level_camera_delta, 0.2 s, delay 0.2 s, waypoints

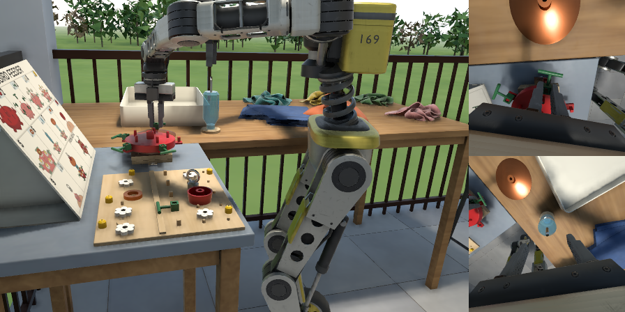R -75 116 1331, 0 100 0, 10 0 99, 76. L -226 284 1114, 0 100 0, 100 0 -2, 15. Base. Camera 1163, 1 32 95, 100 -3 0

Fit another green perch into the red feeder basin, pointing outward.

R500500500500500500500 L501517500500500500485 B500500500
